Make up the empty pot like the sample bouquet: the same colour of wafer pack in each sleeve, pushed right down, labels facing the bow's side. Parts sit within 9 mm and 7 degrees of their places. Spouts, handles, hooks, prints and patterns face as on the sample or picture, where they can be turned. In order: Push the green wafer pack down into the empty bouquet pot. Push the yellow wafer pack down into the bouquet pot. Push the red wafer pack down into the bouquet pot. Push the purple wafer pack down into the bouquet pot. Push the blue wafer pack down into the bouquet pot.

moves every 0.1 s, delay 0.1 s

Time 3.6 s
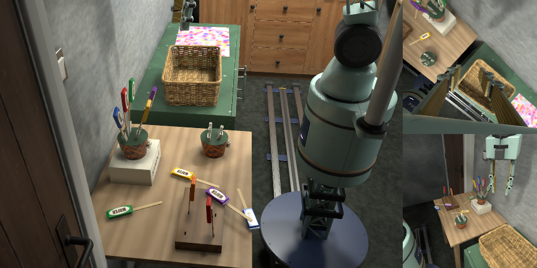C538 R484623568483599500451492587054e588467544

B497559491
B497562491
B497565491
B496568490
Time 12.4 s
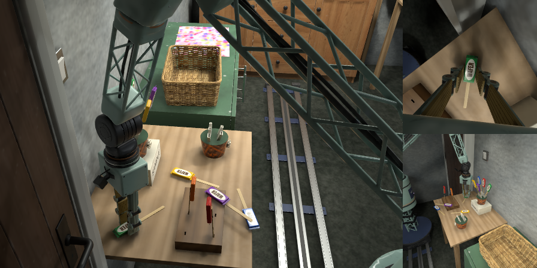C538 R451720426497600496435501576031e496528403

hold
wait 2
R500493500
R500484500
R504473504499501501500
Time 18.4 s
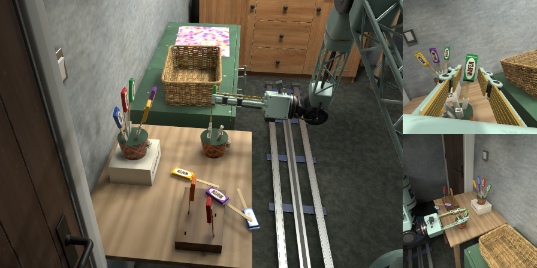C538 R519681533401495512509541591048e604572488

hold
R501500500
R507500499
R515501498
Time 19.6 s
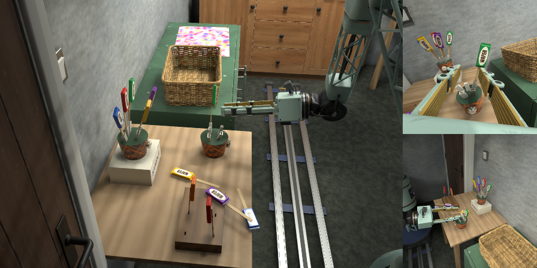C538 R527683518404521516523535591054e609553480

R479506466500500477500
R478506466500499477500
R478506467500499477500
R477508469500499478500
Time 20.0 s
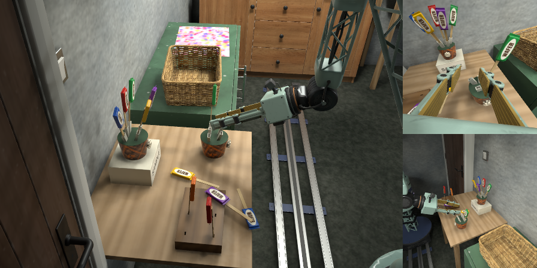C538 R518686504414548518533526591054e595532467

R477509469500499478500
R478512471499500478500
R477515471499500477500
R476518472500499477500
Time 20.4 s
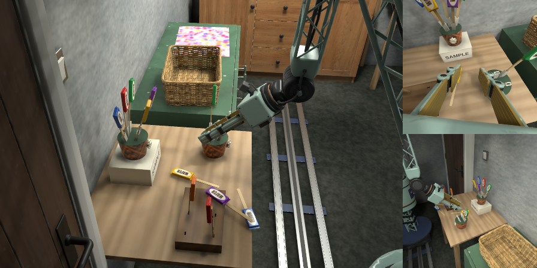C538 R509691492431570518539515591054e577517453

R476522473500499478500
R476524476500499479500
R478527481500500482500
R480527488500500487500
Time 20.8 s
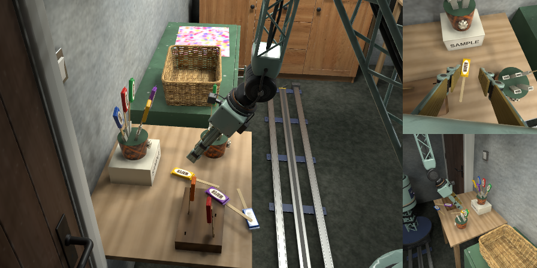C538 R499700481454587517540504591054e556512440

R486524496500500493500
R491518501
R496510502
hold
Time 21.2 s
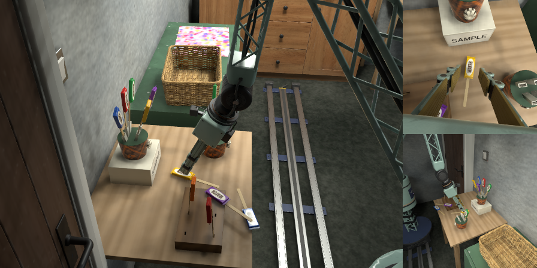C538 R494709479462591517541500591054e543517438

hold
hold
R497506501
R495512502
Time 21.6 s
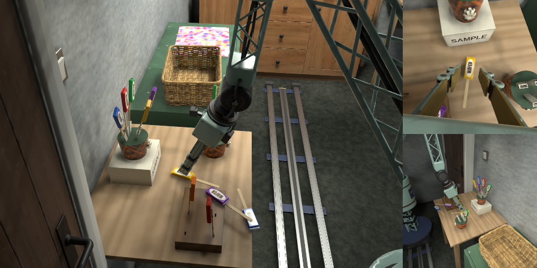C538 R494709479462591517541500591054e543518439

R492519504500501500500
R491520504
R492517503
R494513502
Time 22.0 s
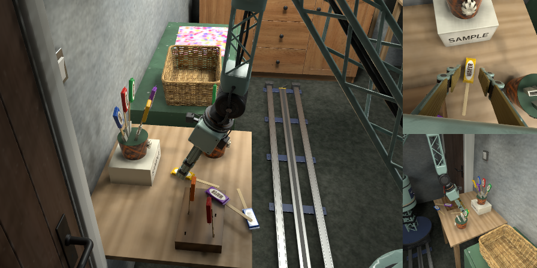C538 R491717481462591517541500591054e539524442

R497506502
hold
hold
R501500499500500501475
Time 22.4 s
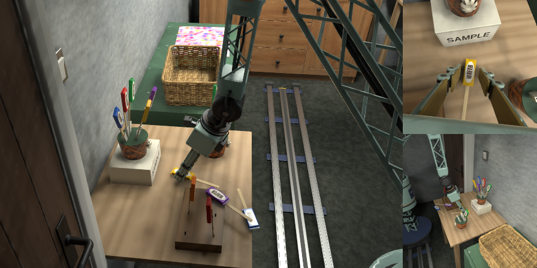C538 R490719481462591517541500591054e537527444

hold
R500500500500500500500
hold
hold
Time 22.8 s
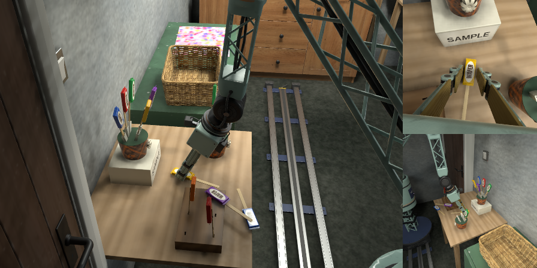C538 R490719481461591517541500591034e537527444

hold
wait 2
R500494500
R501487500
R503479499500497500500
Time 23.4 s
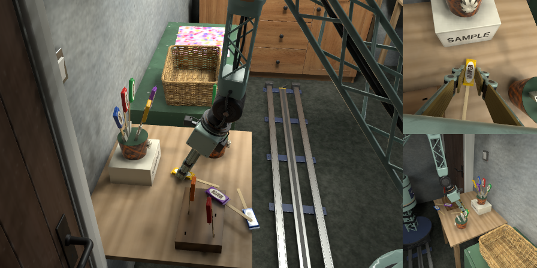C538 R490718481461591517541500591030e537527443

R506476499500494500500
R511482498500488500500
R516490496501484500500
R519498496500481501500
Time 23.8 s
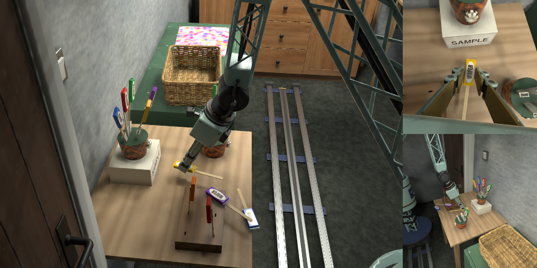C538 R492710481460591515533499594030e543520440

R519499495500481501500
R519500496500480500500
R519501495500481500500
R520501496499481500500
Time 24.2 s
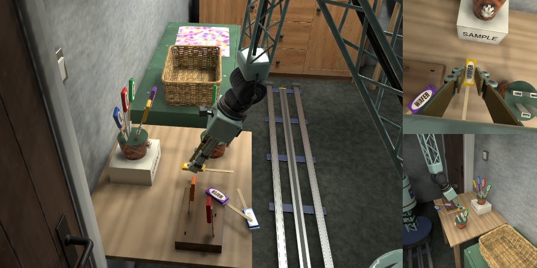C538 R500709479457590505507498600030e551519445

R520501496499481500500
R519500496499481500500
R519501496499481499500
R519502496499481499500
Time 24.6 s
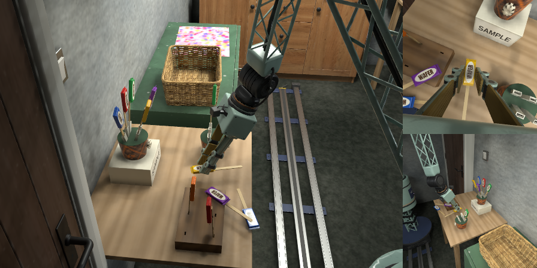C538 R508709477457590493480498598030e559520449

R518502497499481499500
R517503497499482499500
R515504498499484499500
R511508498499488499500
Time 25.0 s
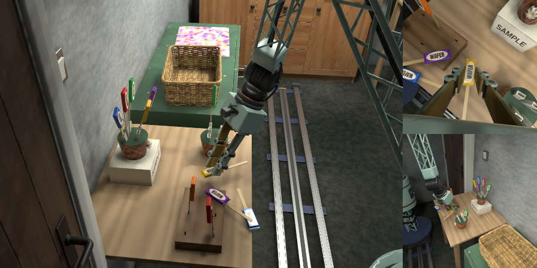C538 R515709476461590481454499589030e563523453

R507512499500493499500
R502515499500497499500
R501515500
R500515500
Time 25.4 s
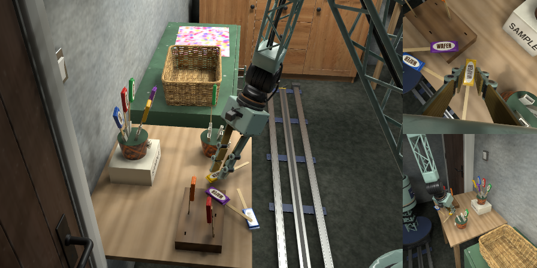C538 R519714476465590476444500583030e563527456

R500513500
R500507500
hold
hold
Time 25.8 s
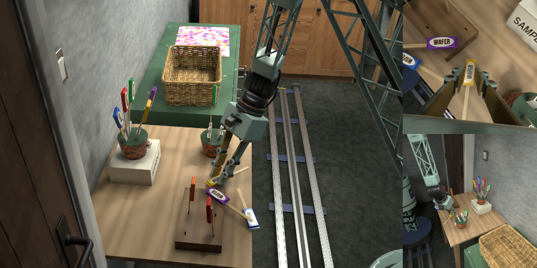C538 R519719476465590476444500583030e562531459

R500500500500500500518
hold
hold
hold
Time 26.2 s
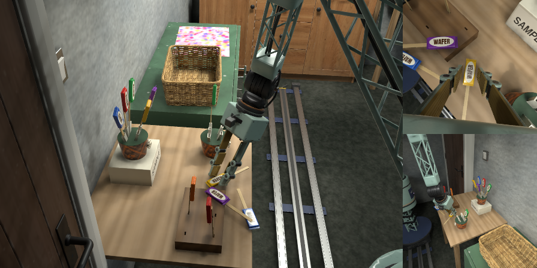C538 R519719476465590476444500583048e562531459

R500499500
R502494501
R503490502502500499506
R503490501506502498500
